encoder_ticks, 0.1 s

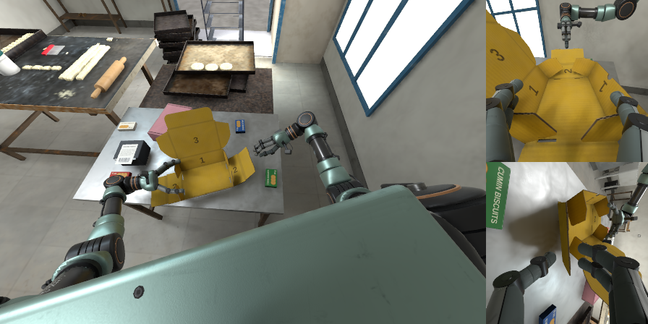R joints 15 23 79 76 -96 -89, 491 -206 118, 0 81 -59, 0 59 81, 29, tips 0 -24 146, 12 23 147, -12 23 147. L joints 22 16 45 93 -98 -28, 492 166 89, 0 -99 -16, -100 1 -9, 124, tips 0 70 146, 12 -67 147, -12 -76 146. Torso joints 791. Base. Camera 118 -19 736, 49 -14 -86, -28 -96 0
2213,2305,2948,2913,958,1038,29,0,-24,146,12,23,147,-12,23,147,2302,2235,2560,3110,932,1726,124,0,70,146,12,-67,147,-12,-76,146,791,0,0,2048

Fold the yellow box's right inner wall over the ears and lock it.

2214,2305,2947,2913,958,1038,29,0,-24,145,12,23,147,-12,23,147,2299,2234,2562,3112,933,1720,102,0,56,150,12,-57,150,-12,-58,150,791,0,0,2048
